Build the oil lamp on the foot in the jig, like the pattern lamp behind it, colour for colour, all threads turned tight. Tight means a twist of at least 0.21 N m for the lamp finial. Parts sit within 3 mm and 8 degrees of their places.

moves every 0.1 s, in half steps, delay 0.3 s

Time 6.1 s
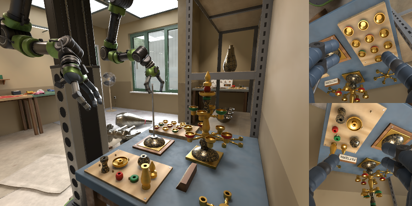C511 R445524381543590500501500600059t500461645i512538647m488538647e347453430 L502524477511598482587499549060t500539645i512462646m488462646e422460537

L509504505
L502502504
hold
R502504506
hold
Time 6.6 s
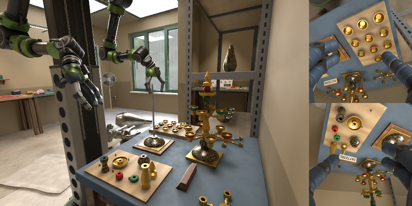C511 R446524381543591500501500600059t500461645i512538647m488538647e348454428 L504524478510598482587500549060t500539645i512462646m488462646e421460535

hold
hold
R530524500t500503500i500497500m500497500 L508504503
R552548494500498500500t500504500
R577572487498496501500t500516497i500487498m500487498
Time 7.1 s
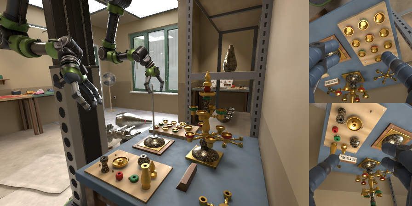C511 R446524381543590500501500600059t500461645i512538647m488538647e348454428 L503524477511598482587499549060t500539645i512462646m488462646e421460535

R593588483t500504499i500496499m500496499
R604596480501496502500t500499500i500501500m500501500
R606600479501494502500i500504501m500504501
R609600480
R607600481500494500500
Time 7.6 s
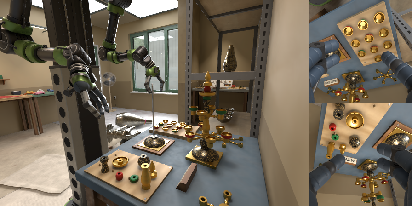C511 R455533379543590500500500600041t500471644i512529646m488529646e356461423 L503524478511598482587499549060t500539645i512462646m488462646e421460535

R607598481
R604596480498494501500
R594588482
R579574487501496502500
R553550491
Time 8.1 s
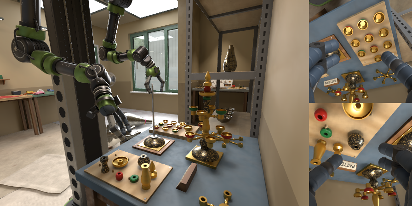C511 R476553374542591501496500600051t500465645i512533647m488533647e379471415 L504524477511598482587500549060t500539645i512462646m488462646e421460535

hold
hold
hold
hold
hold
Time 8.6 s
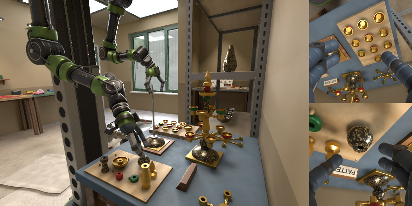C511 R490565372542591503494500600051t500465645i512533647m488533647e396474410 L504524477510598482587500549060t500539645i512462646m488462646e421460535

hold
hold
R505506502
R505508502
hold
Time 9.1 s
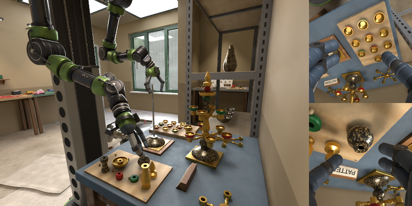C511 R490566372542591503494500600051t500465645i512533647m488533647e397474410 L503524477511598482587500549060t500539645i512462646m488462646e421460535

hold
hold
R504508500
R501522502
R499540503499498498500
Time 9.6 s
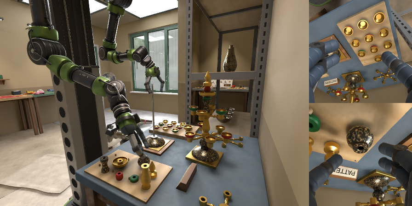C511 R490566372542591503494500600051t500465645i512533647m488533647e397474410 L503524477511598482587500549060t500539645i512462646m488462646e421460535

R499550503
R501548502t500504500i500496500m500496500
R503536501t500511500i500489500m500489500
R503524501t500506499i500495499m500495499
Rt500501500i500498500m500498500
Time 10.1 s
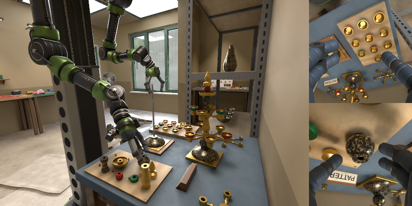C511 R490571372542591503493500600051t500465645i512533647m488533647e399474409 L503524477511598482587500549060t500539645i512462646m488462646e421460535

R503510501t500502500i500497500m500498500
Rt500513497i500489498m500490498
R504508500t500523493i500482495m500483495
Rt500526490i500480493m500481493
Rm500482494
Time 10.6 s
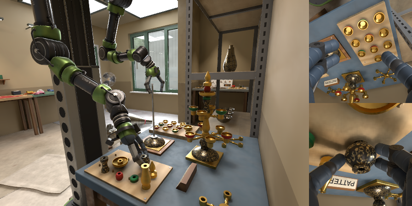C511 R490575372543590503493500600039t500471645i512527647m488526646e402474408 L503524477511598482587500549060t500539645i512462646m488462646e421460535

Ri500480494m500481494
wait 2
R503476501
R504444505
R510408518500496500500
R511390537501492502500
R513378551501490502500
R514374559501488502500
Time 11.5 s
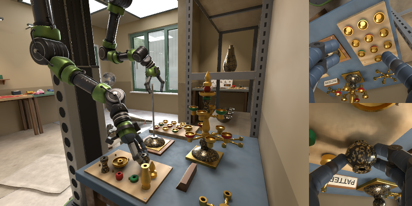C511 R490572372542591503493500600035t500473644i512526646m488525646e400474409 L504524477510598482587500549060t500539645i512462646m488462646e421460535

R517374560502488499500
R517374560502488499500
R518374560502488499500
R517374560503488501500
R517374560503488501500
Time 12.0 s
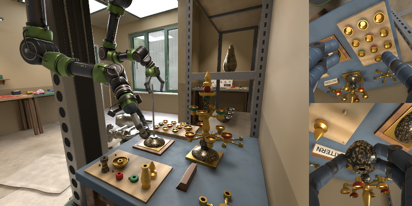C511 R492548381542591505487500599035t500473644i512526646m488525646e389473410 L503524478511598482587500549060t500539645i512462646m488462646e421460535

R517374562503488501500
R517376562501486502500
R519378566503486501500
R522390578502486499500
R524404590502486499500
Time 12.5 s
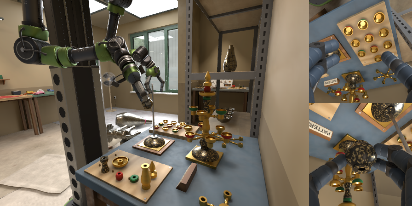C511 R494523393541591509479499598035t500473644i512526646m488525646e386473409 L503524477511598482587500549060t500539645i512462646m488462646e421460535

R523438592501488502500
R523466586501490502500
R517490560
R512498534502496499500
hold
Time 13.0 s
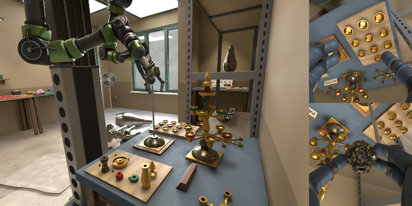C511 R498501408540591513470499595035t500473644i512526646m488525646e393474407 L503524477511598482587500549060t500539645i512462646m488462646e421460535

hold
Ri500479493
R503502501
R503504501
R501516502
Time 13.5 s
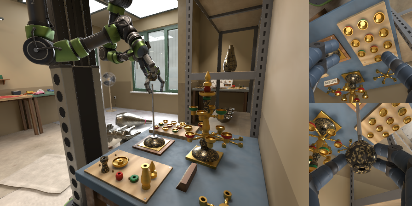C511 R500500416539591515468498595035t500473644i512526646m488525646e396474407 L503524477511598482587500549060t500539645i512462646m488462646e421460535

R501530502498500501500
R498544501
R500556500
R500580500
R503604501
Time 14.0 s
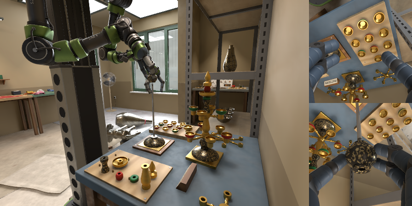C511 R499502416539591515468499595035t500473644i512526646m488525646e395474406 L504524477510598482587500549060t500539645i512462646m488462646e421460535

R503626501
R503640501
R501648502
R501650502
R501652502
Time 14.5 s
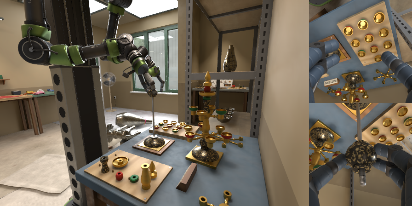C511 R499520416539591514468499595035t500473644i512526646m488525646e392474406 L503524477511598482587500549060t500539645i512462646m488462646e421460535

R500648500
R500640500
R500624500
R501596502
R501566502
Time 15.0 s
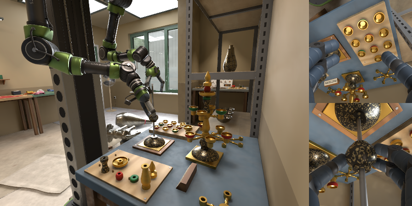C511 R499550416539591514467499595035t500473644i512526646m488525646e395474406 L503524477511598482587500549060t500539645i512462646m488462646e421460535

R501538502
hold
hold
hold
hold
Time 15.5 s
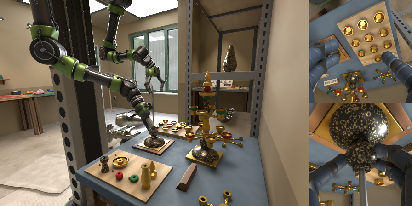C511 R499565416539591515468499595035t500473644i512526646m488524646e401474408 L504524477510598482587500549060t500539645i512462646m488462646e421460535

R503504501t500512497i500489497m500490498 L530508488498498501500t500492500i500508500m500508500
Rt500501500i500499500m500499500 L557514470494496500500t500496500i500503500m500503500
R503502501t500499500i500501500m500501500 L587520449491494499500t500484497i500512498m500512498
Rt500498500i500503500m500503500 L604524437489492500500t500495500i500505500m500505500
R504502500t500497500i500504500m500504500 L614526431489490500500i500504500m500504500
R504496500t500495500i500506500m500507500 L617526427489490500500t500492499i500507499m500507499
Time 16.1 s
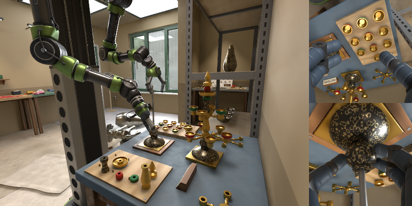C511 R499565416539591514467499595036t500472645i512527647m488525646e401474408 L506524476511598481587500550051t500535645i512466647m488466647e423462532

R503476501t500494501 L619526426488490498500t500479493i500516496m500516496
R497452497t500497501i500503500 L619524426488490498500t500496500i500503500m500503500
R474434478500506504500 L620524428488490498500t500508503i500495502m500495502
R445424458499512507500t500504500i500495500m500496500 L620524428488490498500
R424420443498516510500t500505500 L617526427488490498500
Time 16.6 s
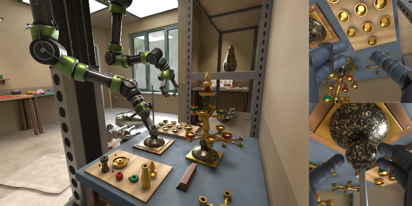C511 R499564416539591514468499595048t500467645i512533647m488532646e401474408 L527529462512596475584504555027t500521643i512477645m488477645e439471517

R415416436498518512500t500505500i500495500m500495500 L616526425488490498500t500503500
R411416431498518512500t500505500i500495500m500495500 L617526427488490498500
R409414432497518514500t500505500i500495500m500495500 L619526426488490498500
R409414432496518512500t500503499i500497499m500498499 L620526428488488498500
R409414432496520512500t500511497i500491498m500492498 L620526428488488498500
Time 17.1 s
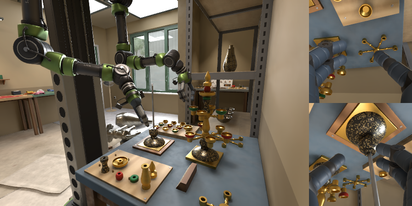C511 R489549408536593511475499597042t500470646i512529647m488529646e386473405 L550533447515594468580508560038t500528646i512473647m488473647e460474502

R408416430496520512500t500504499i500497499m500497499 L620526428488490498500
R409416432497520514500t500510497i500492498m500492498 L615526428488490498500
R409416432497520514500t500495502i500503501m500502502 L603524435489492500500
R411416433496518512500t500495502 L586522447491492499500
R421426440496516512500m500504502 L557516465
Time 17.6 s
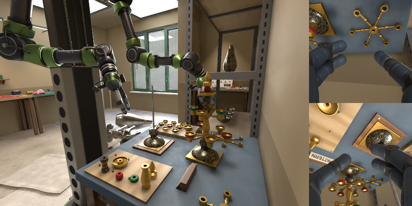C511 R470531393530595505487498599025t500479644i512521645m488522645e369468407 L574538432518591462575512565039t500529645i512472647m488472647e482470488

R434438452498514510500 L532512482
R456460468499510507500
hold
hold
hold
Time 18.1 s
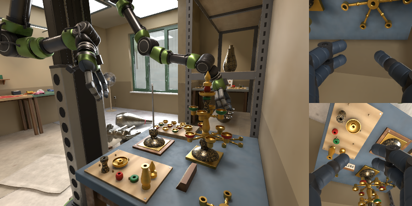C511 R452515380522597501499499600031t500475646i512524646m488523647e360463418 L589541422521588458572515567039t500529645i512472647m488472647e499462478

hold
hold
hold
hold
R503502503 L506508500
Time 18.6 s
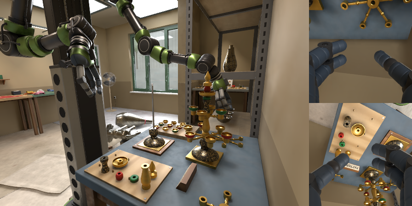C511 R449512378521598500502499600031t500475646i512524646m488524647e359463421 L589541422521588458572515567039t500529645i512472647m488472647e499461478

R504500505 L508512499
hold
L508510499
hold
hold
hold
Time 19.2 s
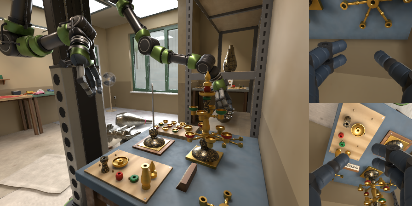C511 R449512378521598500502500600031t500475646i512524646m488524647e359463420 L589541422521588458572515567039t500529645i512472647m488472647e500461477

R505506502 L504510500
R505514502e484498524 L504518500e478524505
R505530502e484514524 L506534500e478540505
R505546502e482530525 L506550500e478556505
R504562500e482538525 L506566500e482564503
R503570501e482542525 L506572498e482566503
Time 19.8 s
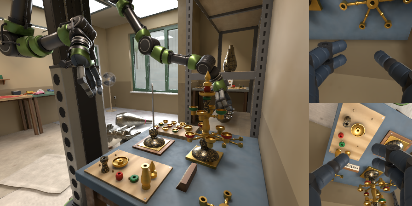C511 R449514378521598500502500600031t500475646i512524646m488524647e359464420 L589543422521588458572515567039t500529645i512472647m488472647e500462477

R503568501e482544525 L506570498e480568504
R503564503e481544523 L506568498e480570504
R503560503e483544522 L504564498e478570505
R503558503e483544522 L504564500e478568505
R505558502e484544524 L504562500e478568505
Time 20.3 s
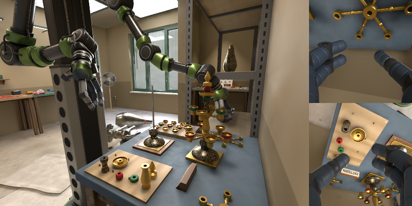C511 R449525378521598500502500600031t500475646i512524646m488524647e359472420 L589554422521588458572515567039t500529645i512472647m488472647e501470477

R505556502e486544523 L506560500e478568505
R505554502e486544523 L506558500e476570506
R503546503e485544521 L506550498e475572508
R503534501e485532521 L504538498e473560509
hold
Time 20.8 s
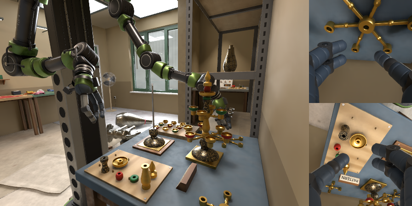C511 R449536378521598500502500600031t500475646i512524646m488524647e359484420 L589565422521588458572515567039t500529645i512472647m488472647e501481477

hold
hold
hold
L507530497
L508552494
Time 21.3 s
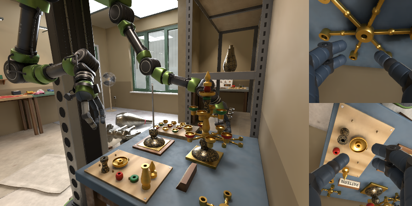C511 R449541378521598500502500600031t500475646i512524646m488524647e359491421 L589570422521588458572515567039t500529645i512472647m488472647e500490478

L508562494
L507556495
L506542498
hold
Lt500496500i500504500m500505500
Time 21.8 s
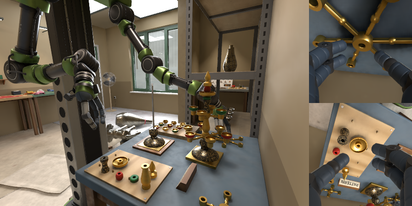C511 R449541378521598500502500600031t500475646i512524646m488524647e359491421 L590576422521588458572515567039t500529645i512472647m488472647e503487475

Lt500488500i500511500m500512500
Li500512500m500512500
Lt500489500i500512500m500513500
R505502502 Lt500501500i500502500m500506500
Lt500499500i500503499
